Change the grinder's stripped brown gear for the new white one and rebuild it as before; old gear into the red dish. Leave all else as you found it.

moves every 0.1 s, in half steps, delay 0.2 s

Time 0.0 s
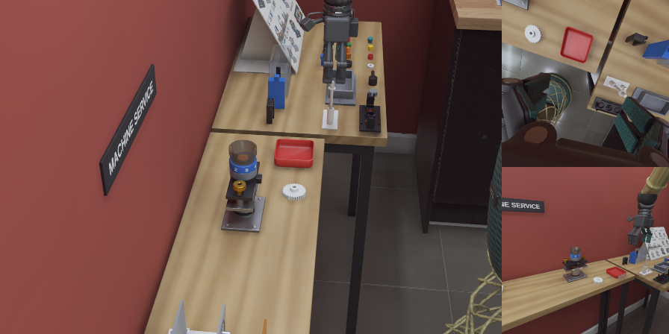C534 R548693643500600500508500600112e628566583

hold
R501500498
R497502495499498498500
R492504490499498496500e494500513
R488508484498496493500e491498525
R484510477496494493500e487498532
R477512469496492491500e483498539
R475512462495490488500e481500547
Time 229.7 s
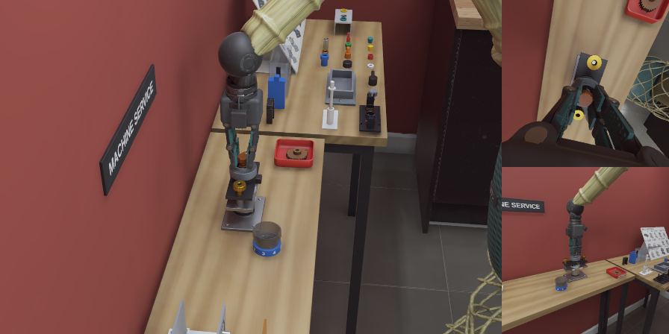C534 R495706574500600499599500487021e588583612

R501498498501380498500
R499500496501378498500e469540589
R499500496499380498500
R500500500499380498500e471548583
R500500500499380498500
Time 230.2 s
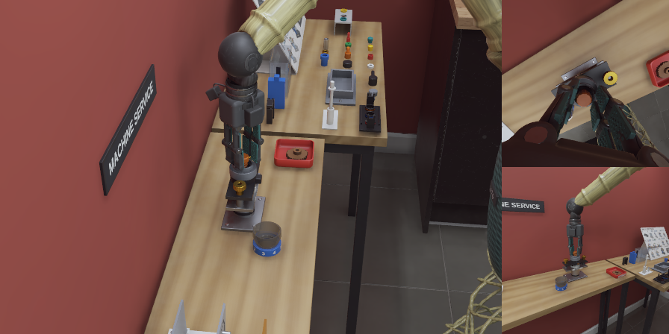C534 R495706574500600501563499577031e581592635

R501500498499382498500e473552569
R501500498499384498500
R501500498498384499500e474552555
R501500498498386499500
R501500498501388498500e477550546
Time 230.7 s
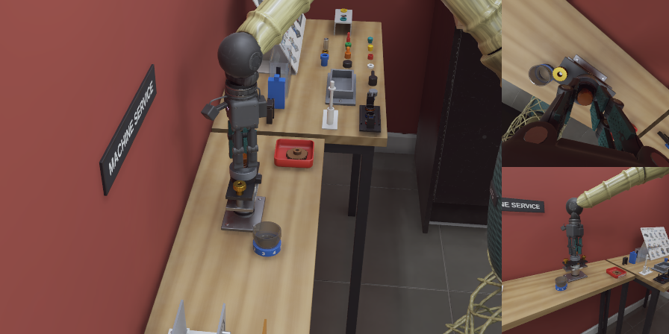C534 R495706574500600500460500592031e574605653

R501500498501388498500
R501500498499390498500e480548536
R501500498499392498500
R501500498498392499500e484546529
R501498498500390500500
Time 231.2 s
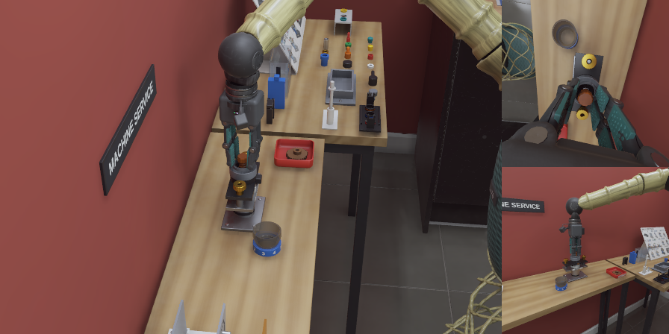C534 R495706574500600500401500511031e569618663

R501500498501390498500e483544522
R501498498501390498500
R500502500501392498500e484542520
R501500498499392498500
R501500498499394498500e488538515
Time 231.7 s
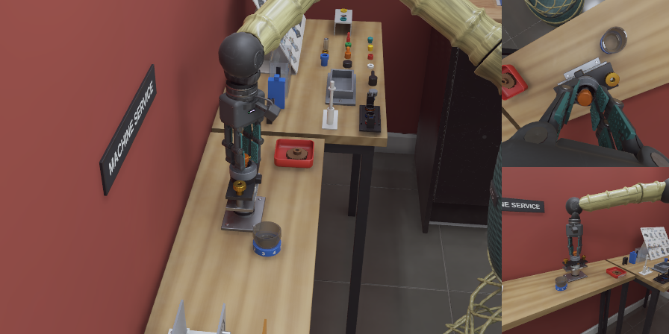C534 R495706574500600500439500421031e565629669

R501498498500408500500
R501500498500448500500
R500498500500496500487
R500500500500552500500e504488495
R500500500500592500500
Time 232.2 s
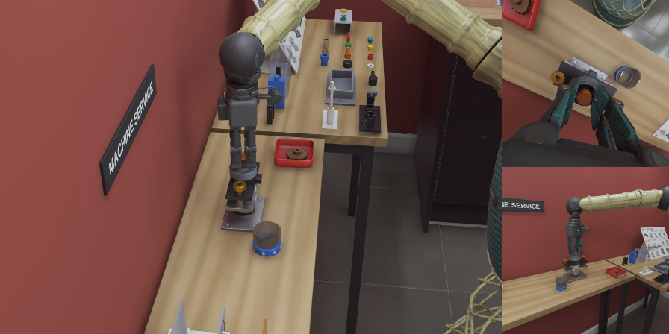C534 R495706574500600500506500400031e563634672

R501500496499608502500e511466484
R501500496501610502500
R501500498501610502495e514460481
R501500498499610502500
R501500498499610502500e514460479
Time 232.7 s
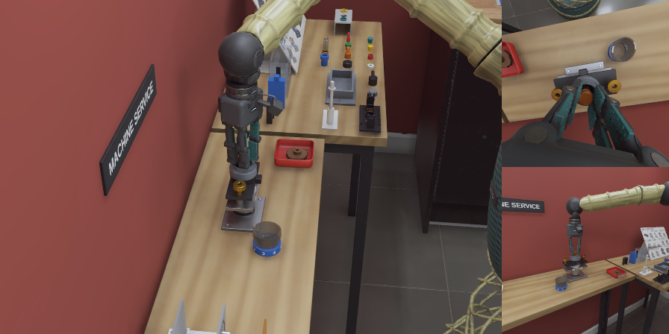C534 R495706575500600500428500431022e566626668

R501500498501610502500
R501500498501608502500e516458471
R501500498501608502500
R500500500501610502500e520454466
R502500501501612502500
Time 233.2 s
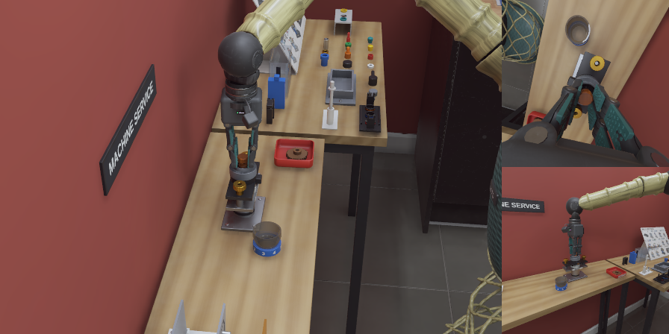C534 R495706574500600500403500525021e570614661

R502500501501614502500e522450456
R502500501502616501500
R502500501504616501500e524448444
R502500501504616501500
R502500501504618501500e527448433
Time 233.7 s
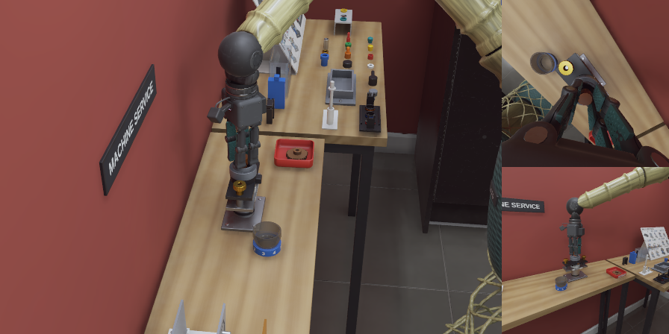C534 R495706574500600499474501597021e576601649

R501500502504620501500
R501500502502620501500e529450419
R501500502504620501500e530454413
R501500502504620501500
R501500504504622501500e531464403
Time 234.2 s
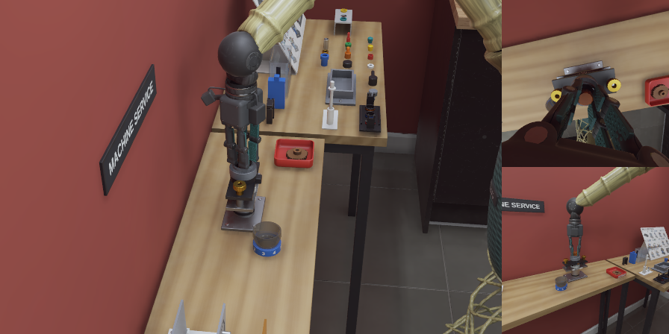C534 R495706574500600499575501567021e583588630

R501500504504614501500
R501498504504570501500
R501498504504524501500
R501498504502504501500
hold
